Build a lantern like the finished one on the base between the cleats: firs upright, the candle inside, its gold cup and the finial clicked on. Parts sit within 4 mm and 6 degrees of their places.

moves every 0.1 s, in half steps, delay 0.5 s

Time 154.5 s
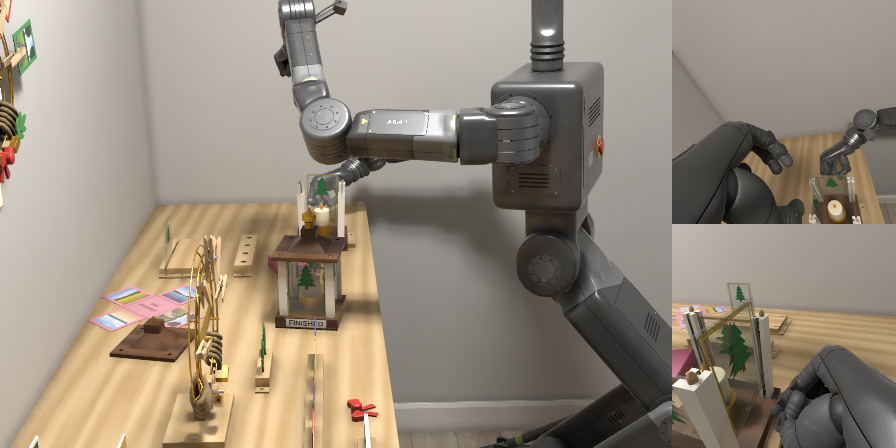C518 R489673794484574435402481502000t521544580i517547624m506543574r490540566l478539560e592623807 L487584750522595523540513409030t516472623i523427625m506428624r490460565l479461559e499589653

L511564557495516524500t500497500i500504500m500504500r499500500l501500500e518494534
L510570551498514522500t500492498i500505499m500504499r500500499l500500499e513492525
L508580542498512520500t502481492i499512497m499510497r500500498l500500498e512498523
L507590536499512516500t500500501i500501500m500501500r500500501l500500501e510502520
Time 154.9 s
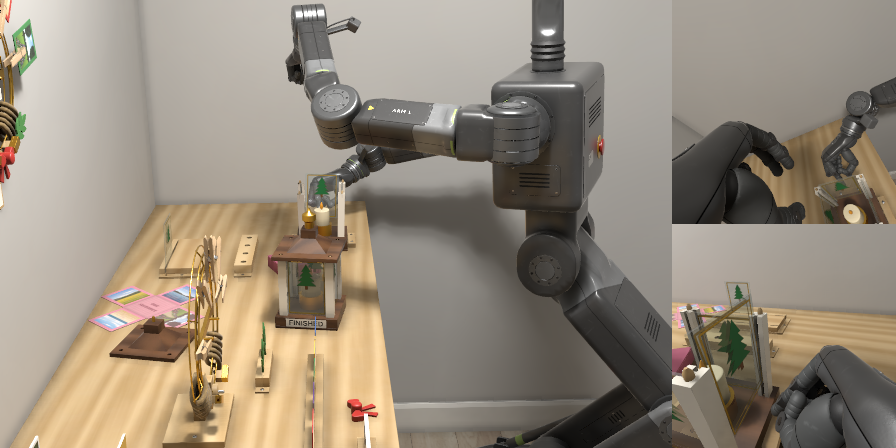C518 R489673795484574435402481502000t521544580i517547624m506543574r490540566l478539560e592624807 L488594767505599511522510403034t515477625i524429625m506428625r490460566l479461560e504585669

L505590526500508512500t499514504i501495502m500496503e507504514
L503580515500504508500e505518513
L503562507e504526509
L504548501500502502500m500499500
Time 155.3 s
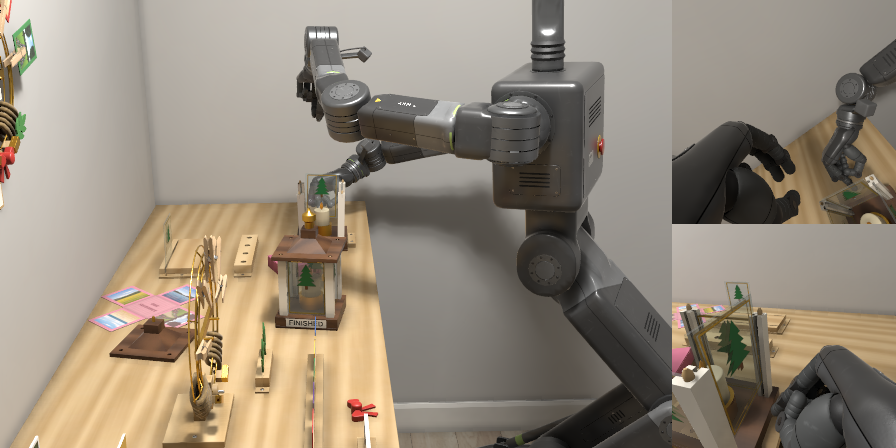C518 R489673795484574435402481502000t521544580i517547624m506543574r490540566l478539560e592623807 L490609779489599507509508401013t516464622i523436624m506436623r490460565l479461559e508584677

L502530498t500501500
L502520498
hold
L501500496
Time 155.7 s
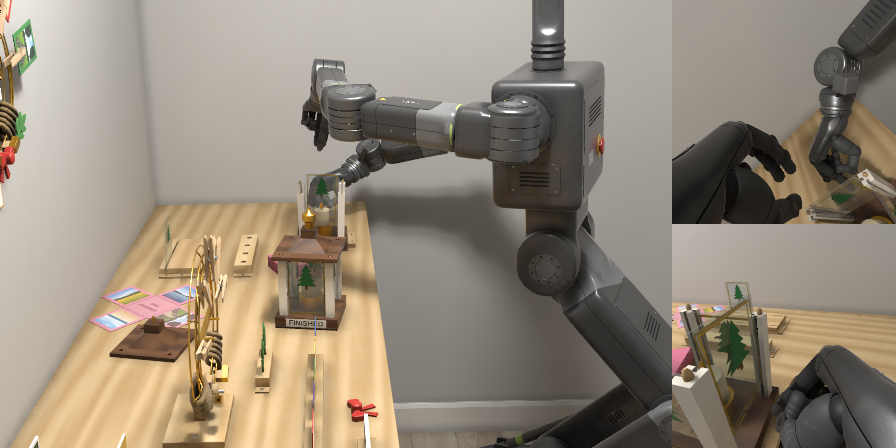C518 R489673795484574435402481503000t521544580i517547624m506543574r490540566l478539560e592623807 L490628785481598506503507400022t515471624i524434625m506434625r490460566l479461560e510586680

hold
hold
hold
hold
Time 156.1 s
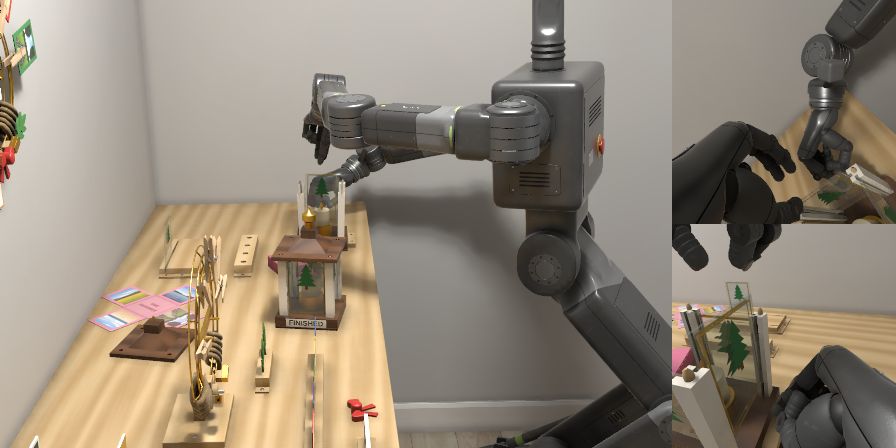C518 R489673795484574435402481502000t521544580i517547624m506543574r490540566l478539560e592623807 L490634785480598506502507400024t515473624i524434625m506434625r490460566l479461560e510590681

R503496496 L503496496
R503494495 L503494495
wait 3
R502502490 L503508496
R502508482 L505520497
R503514476 L505532497502500498500
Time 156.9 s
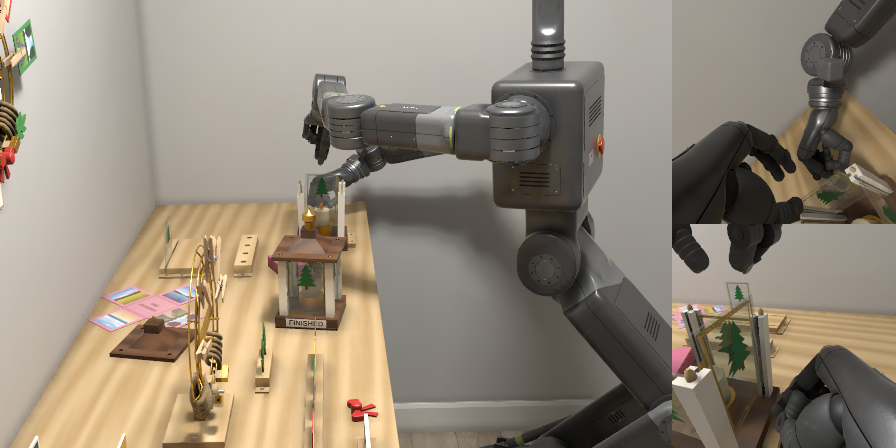C518 R489673794484574435402481503000t521544580i517547624m506543574r490540566l478539560e592623807 L490634785480598506502507400024t515473624i524434625m506434625r490460566l479461560e510590681

R503516474500500502500 L502540498t500498500i500502500m500502500
R502516478 L503538496t501490498i499505499m500504499r500500499l500500499
R501514484 L503530496t500498500i500502500m500502500r501500500
R500510490 L503522496t500497500i500505500m500504500r501500500
R501508494 L500520498t499499501m500504501r500500501l501500500
